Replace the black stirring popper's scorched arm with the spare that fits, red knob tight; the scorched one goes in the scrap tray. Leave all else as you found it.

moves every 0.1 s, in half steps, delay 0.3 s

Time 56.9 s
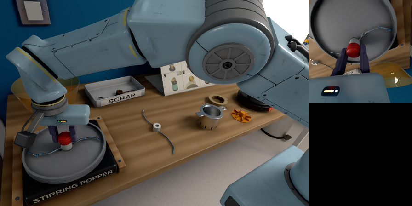C533 R452591339500600500400500506030e526515317

R512506507500614500500
R512506504500614500500
R513506501500612500500
R513506499500616500500
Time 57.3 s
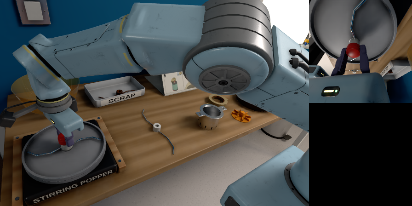C533 R453591341500600500431500573030e526517313

R514506496500614500500
R513504491500616500500
R509504492500596500500e498524461
R505504492500568500512
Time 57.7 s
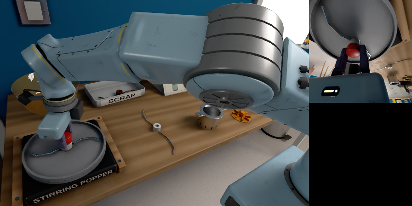C533 R456591342500600500520500598030e526519305

R502504496500538500500
R501504497500516500500
hold
hold
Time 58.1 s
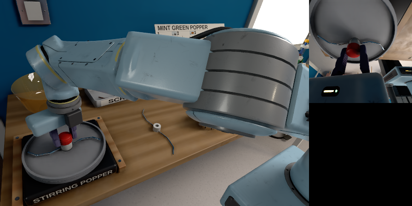C533 R458591340500600499573501569030e526522299

hold
hold
hold
R500500504500478500500
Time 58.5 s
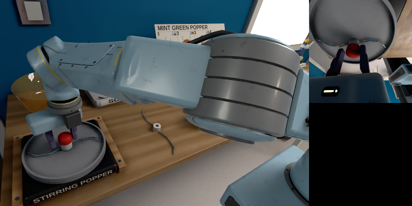C533 R458591341500600500575500566042e526522299

R499500510500452500500
R493500514500422500500
R485500510500398500500
R480498506500386500500
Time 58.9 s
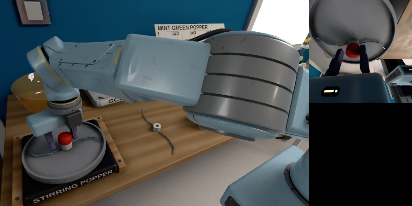C533 R458591341500600500567500574042e526522299

R479498501500382500500
R479500497499382498500
R481500493499382498500
R484500489497382499500
